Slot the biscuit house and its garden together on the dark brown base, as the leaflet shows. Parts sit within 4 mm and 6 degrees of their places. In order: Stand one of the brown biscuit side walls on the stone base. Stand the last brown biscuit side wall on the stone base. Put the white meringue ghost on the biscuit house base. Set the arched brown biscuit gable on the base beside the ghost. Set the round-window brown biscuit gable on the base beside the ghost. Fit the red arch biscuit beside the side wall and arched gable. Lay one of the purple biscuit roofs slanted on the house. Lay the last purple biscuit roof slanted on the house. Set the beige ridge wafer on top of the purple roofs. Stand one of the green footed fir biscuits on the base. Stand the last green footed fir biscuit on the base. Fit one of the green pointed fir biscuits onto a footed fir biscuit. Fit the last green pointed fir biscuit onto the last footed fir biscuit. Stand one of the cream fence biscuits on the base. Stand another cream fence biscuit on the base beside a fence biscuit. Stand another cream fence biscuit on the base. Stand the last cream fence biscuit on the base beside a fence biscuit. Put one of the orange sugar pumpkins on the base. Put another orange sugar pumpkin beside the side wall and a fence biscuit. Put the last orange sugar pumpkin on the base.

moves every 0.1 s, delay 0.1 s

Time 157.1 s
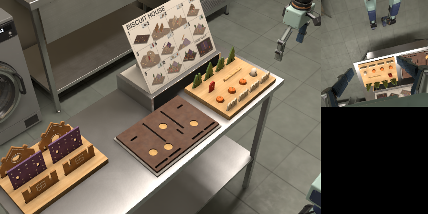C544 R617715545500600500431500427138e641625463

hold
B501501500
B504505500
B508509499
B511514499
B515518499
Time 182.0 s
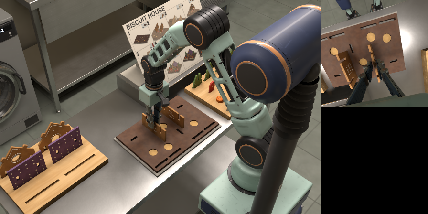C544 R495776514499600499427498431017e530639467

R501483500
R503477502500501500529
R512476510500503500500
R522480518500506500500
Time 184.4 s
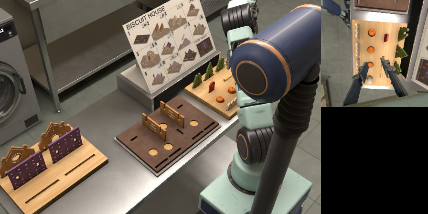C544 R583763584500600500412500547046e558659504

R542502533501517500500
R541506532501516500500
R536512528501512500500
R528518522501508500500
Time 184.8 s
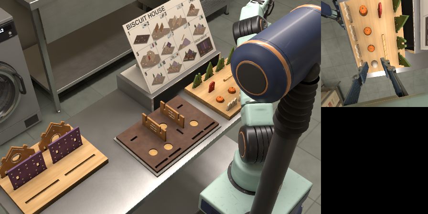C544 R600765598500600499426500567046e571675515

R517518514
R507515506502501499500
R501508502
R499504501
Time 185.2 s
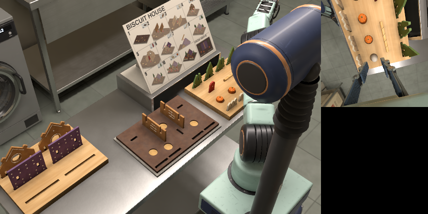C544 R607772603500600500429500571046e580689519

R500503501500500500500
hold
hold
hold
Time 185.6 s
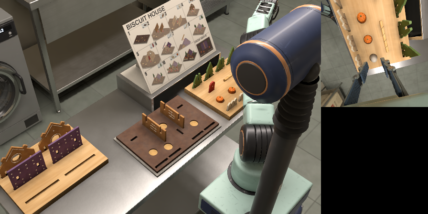C544 R606773603501600501429500571046e579690520

hold
R500508499
R500516499
R500521499
R500522500
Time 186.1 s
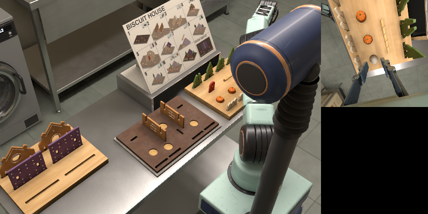C544 R607777603501600500429500571046e579691520

R500518500500500500500
R500512500
R500504501
hold
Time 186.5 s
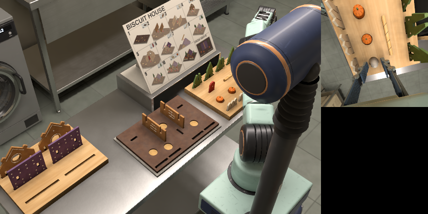C544 R606784603501600500429500571046e579694521

R500500500
R500501500500500500479
hold
R500500500
hold
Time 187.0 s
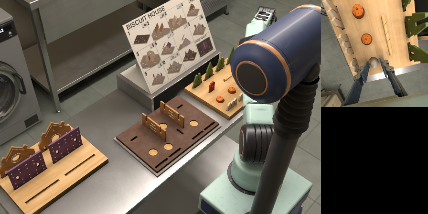C544 R606784603501600500429500571035e579695521

hold
hold
R500496500
R500490500
R499482498
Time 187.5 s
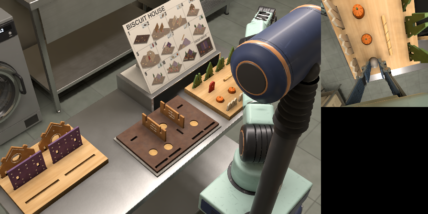C544 R606784603501600500429500571027e579694521

R496475495
R486473485e478464492
R476474475
R468479466
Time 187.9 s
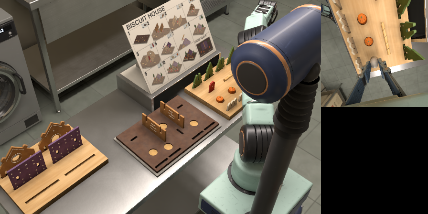C544 R604774600500600501429500571027e575684518

R466485462
R465489460
R465489460
R464489461
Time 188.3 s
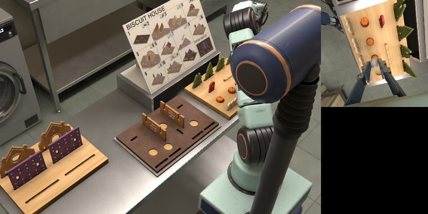C544 R590766584501600502430499571027e560662507

R463489462
R462490463
R462490464e479478470
R460489466
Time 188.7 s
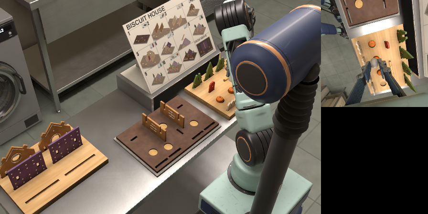C544 R576762569501600502430499571027e550648493

R459489467
R458489468498501500500
R458489470
R456489472
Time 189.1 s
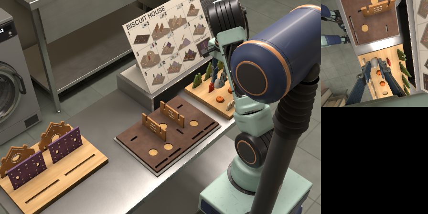C544 R557757552501600501430500572027e543639478

R455489473
R455490474
R454491475
R453494476
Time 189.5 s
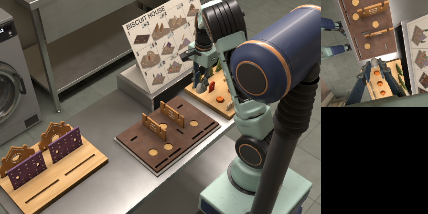C544 R537752540501600501430500572027e540633465

R453500477
R455510478
R458521479500501501500
R466533483
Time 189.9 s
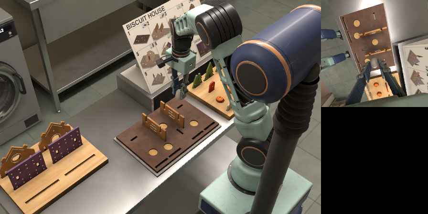C544 R516752529501600500430500572027e535633458

R474541487e473517507
R483546492
R490544496
R497534499
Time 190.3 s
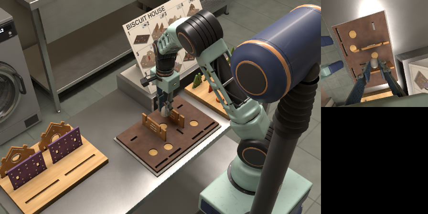C544 R504769523501600501431500573027e524640460

R499523500
R499512500
R500506500
hold
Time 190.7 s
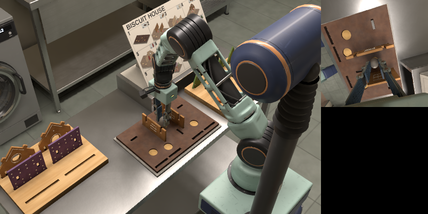C544 R503781523501600501431500573027e519645465

hold
R500500500
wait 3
R501501501
R502502501
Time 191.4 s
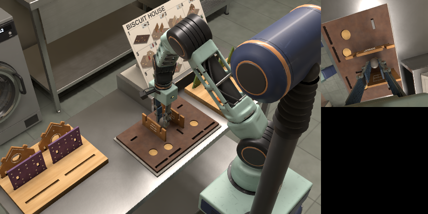C544 R504781523500600501431500572027e519645465

hold
R501501500
R500502500
R500503500
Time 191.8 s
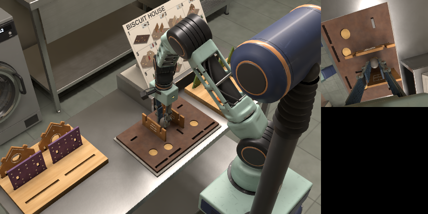C544 R504782523500600501431500572027e519645466

R500503501
hold
R500502500
hold
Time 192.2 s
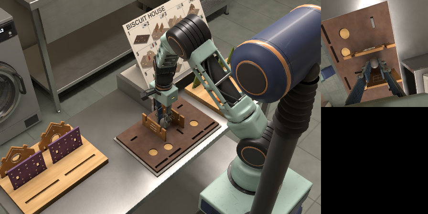C544 R504783523500600501431500573027e519646467

hold
hold
R501500500500500500512
hold
R500500500
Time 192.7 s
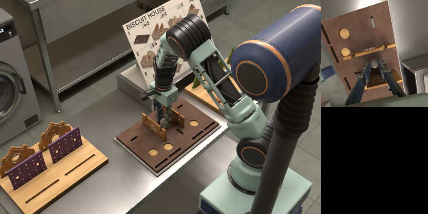C544 R504783523500600501431500573027e519646467

hold
hold
hold
R500495500
R500487500
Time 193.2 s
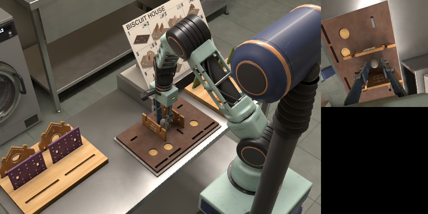C544 R504783523500600501431500573039e519646467

R500477500
R500469500
R500467500
R500468500
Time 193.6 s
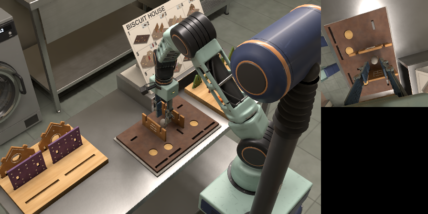C544 R504774523500600501431499573039e522641462

R500475500
R500483500
R500492500
hold
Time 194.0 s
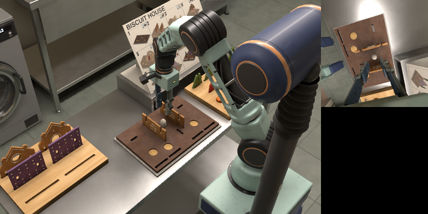C544 R504763523500600501431499573039e527637458

hold
hold
B500502500
B500505500
B500509500
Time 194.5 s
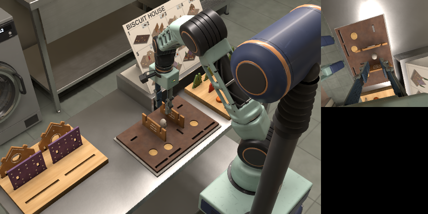C544 R504762523500600501431499573039e527637457

B499513500
B499517500
B500521500
B500523500
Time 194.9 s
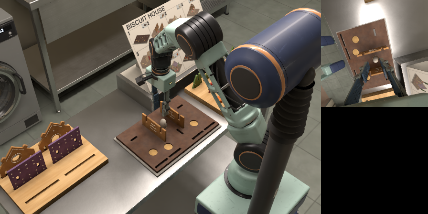C544 R500762519500600501431499573039e523637454

B499526500
B499529501
B500532501
B500534500
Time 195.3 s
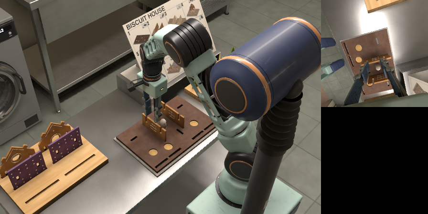C544 R494762512500600501431500573039e515637445

B499535500
B499536500
B499537500
B499538501
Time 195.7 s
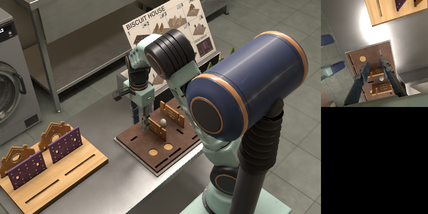C544 R482762500500600501431499572039e505637434

B499538501
B499538500
B500537500
B500536500
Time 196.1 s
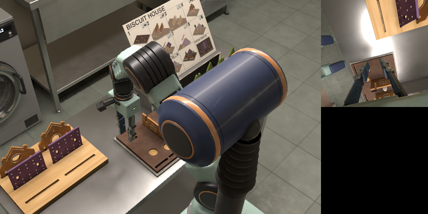C544 R470762487500600501431499572039e493637422

B499535500
B499534500
B499531501
B500528501
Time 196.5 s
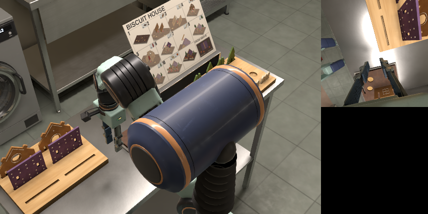C544 R459762476500600501431499572039e482637411

B500526500
B499524500
B499520500
B500517500
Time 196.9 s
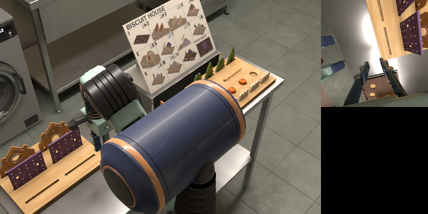C544 R451762468500600501431500572039e474637402

B500513500
B500509500
B500505500
hold
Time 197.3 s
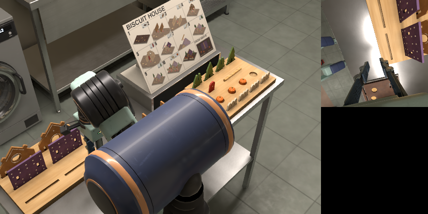C544 R447762463500600501431500572039e470637398

hold
hold
hold
hold
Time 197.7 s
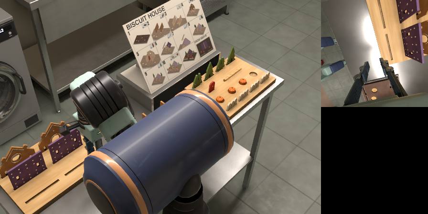C544 R447762463500600501431499572039e470637398

R500495500
R498489502500500500487
R491483508
R482479516
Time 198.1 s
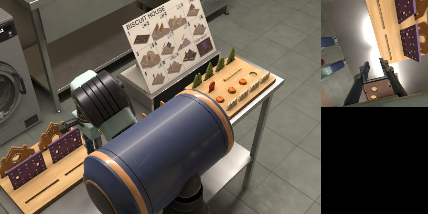C544 R446759464500600501431499572035e471636397

R472481524
R465484530
R461489533
R460491534500499500500
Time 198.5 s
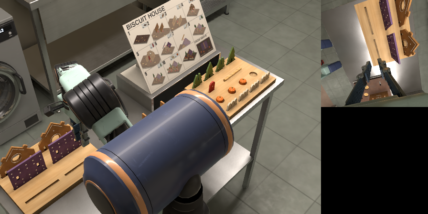C544 R433751475500600501431500572026e466640401

R460492534
R461493533
R461494533
R462497533
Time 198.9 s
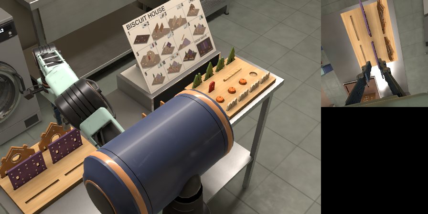C544 R415748489501600500430501571026e456654412

R468505528
R475512522
R485515513
R494513506
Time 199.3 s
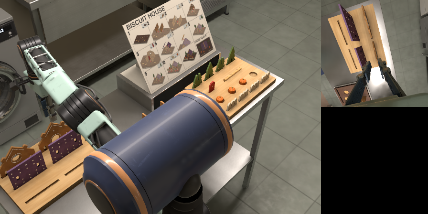C544 R402751499501600500430501571026e452673426

R498508502
R500505501
hold
hold
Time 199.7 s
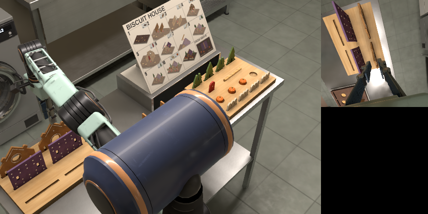C544 R402754500501600500430500571026e451677428

R499500499
hold
hold
hold
R500507500501499500500
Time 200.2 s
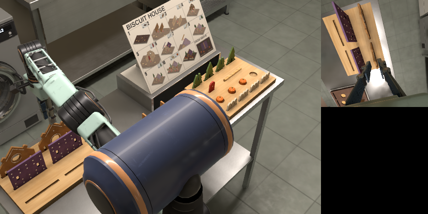C544 R401754500500600500430500571026e451676427

R500515500
R499519500
R499520500
R499514500
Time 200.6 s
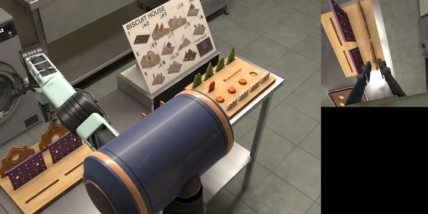C544 R401760500500600501429499571026e450677427

R500506500
R500502500
hold
R500500500500500500482
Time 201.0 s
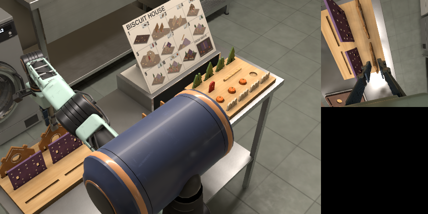C544 R401763500500600501429499571026e450678427

hold
hold
hold
hold
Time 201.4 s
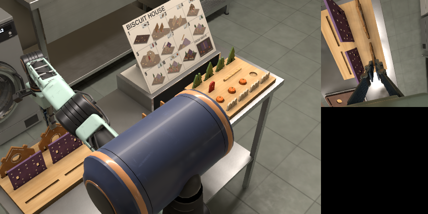C544 R401763500500600501429499571007e450678427

hold
R500496500
R500491500
R501481500
R502472500
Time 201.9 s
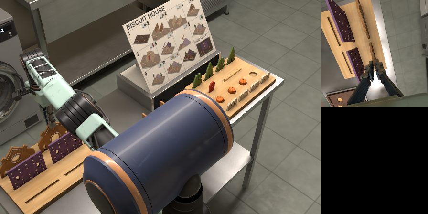C544 R401761500500600501429499571007e450678427

R506461501
R513456502
R522457503
R530462503
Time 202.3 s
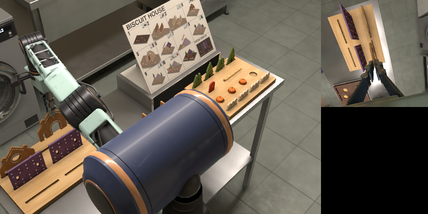C544 R405744501500600502429499571007e453671426

R539469504
R545476506e516474493
R549484507
R550490506
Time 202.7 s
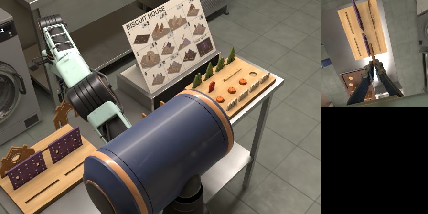C544 R423731503500600502429499571007e460659423

R552495506499501499500
R553498507
R553501507
R552503507
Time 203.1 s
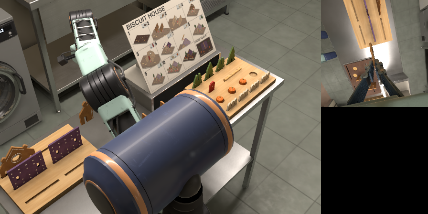C544 R446729506500600501430500571007e469650421

R552505507
R552506507
R551506506
R552506506500501500500
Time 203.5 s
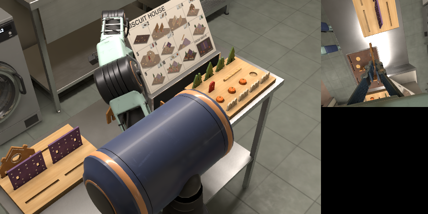C544 R469732510500600501430500571007e477646422

R552506507
R551506507
R551508507
R550510507
